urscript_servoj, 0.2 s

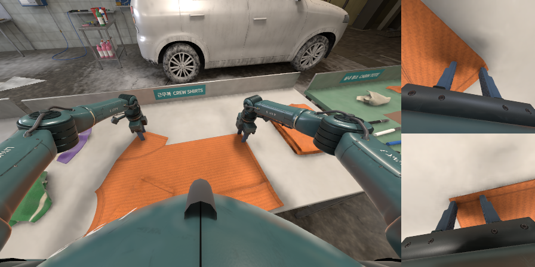R joints 71 23 -92 49 -98 71 -74, 590 -216 836, 1 1 -100, -98 -20 -1, 46. L joints 74 25 -100 36 -85 68 -68, 603 308 835, 0 1 -100, 98 19 0, 46. Torso joints 465. Base. Head 0 48. Camera 108 0 1391, 67 0 -74, 0 -100 0
servoj([1.2323, 0.3979, -1.5979, 0.8516, -1.7076, 1.2344, -1.2874]) # right
rq_move(148) # right
servoj([1.2830, 0.4391, -1.7505, 0.6323, -1.4877, 1.1803, -1.1786]) # left
rq_move(147) # left
set_torso([0.465])
set_base([0.000, 0.000, 0.0000])
set_head([-0.0003, 0.8367])

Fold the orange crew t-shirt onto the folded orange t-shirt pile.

servoj([1.2295, 0.3899, -1.5972, 0.8352, -1.7063, 1.2319, -1.2958]) # right
servoj([1.2797, 0.4344, -1.7504, 0.6236, -1.4871, 1.1786, -1.1830]) # left
set_head([-0.0028, 0.8359])
